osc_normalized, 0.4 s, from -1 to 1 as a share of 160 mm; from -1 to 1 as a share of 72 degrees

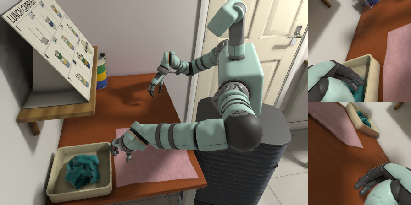R 438 -61 73, 3 3 -100, 57 82 4, 36, tips 13 15 104, 18 64 105, 3 63 105. L 451 438 114, 2 0 -100, -92 40 -2, 44, tips 13 -11 104, 18 -67 105, 4 -68 105. Base. Camera 216 927 753, 18 -78 -59, -97 -23 1

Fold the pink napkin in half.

[-0.086, 0.114, 0.016, -0.020, 0.019, 0.085, 0.11, 0.000, 0.000, 0.000, 0.000, 0.000, 0.000, 0.000, 0.000, 0.000, -0.097, -0.105, 0.009, 0.000, 0.009, -0.143, -0.09, 0.000, 0.000, 0.000, 0.000, 0.000, 0.000, 0.000, 0.000, 0.000, 0.000, 0.000, 0.000]
